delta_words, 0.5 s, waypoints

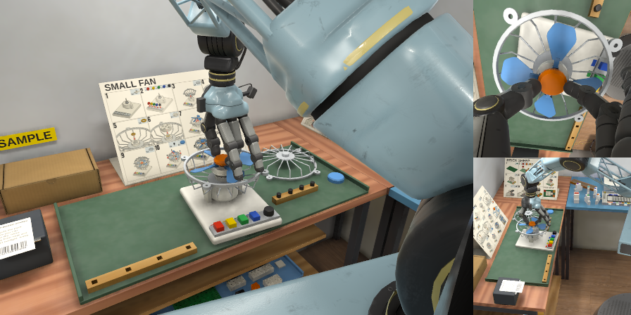R -30 408 805, 0 100 1, 61 1 -80, 32, tips 0 -28 175, 30 104 172, 0 27 177, -30 104 172. Camera 566, 1 46 89, 100 -1 0

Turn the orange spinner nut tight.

R right 1 up 4 away 1 ccw 10 open 2t500499500i500500500m500501500r500500500
